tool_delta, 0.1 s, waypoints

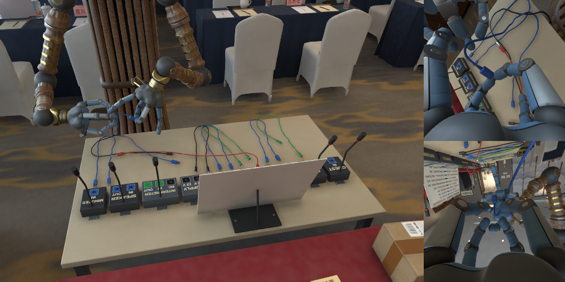R -433 758 1193, 99 6 10, -1 -80 60, 38, tips 0 -29 179, 29 0 179, 0 28 179, -29 0 179. L -338 788 1203, -52 81 -27, -28 14 95, 5, tips 0 12 160, 116 0 177, -1 -12 160, -116 0 177. Base. Camera 965, 0 60 80, 100 0 0

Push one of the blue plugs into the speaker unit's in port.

R500500500501500500501t500500500i500500500m500501500r500500500 L500500500500500500495t500486489i500500500m501522481r500500500 B500500500
